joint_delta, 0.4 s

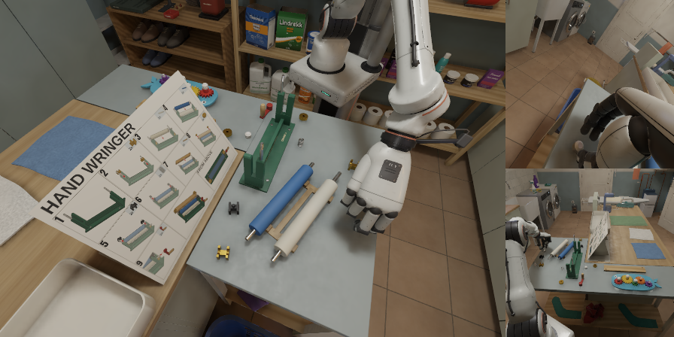R joints -46 36 83 -39 35 38, 604 519 49, 0 1 -100, 93 36 0, 26, tips 21 43 176, 34 90 178, 9 91 178, -14 57 94, -30 55 84. Torso joints 465. Base. Camera 984 503 593, -40 -43 -81, -73 68 0

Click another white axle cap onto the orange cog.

R499519510479471542499t500500500i500500500m500500500r500500500l500499499 B500500500
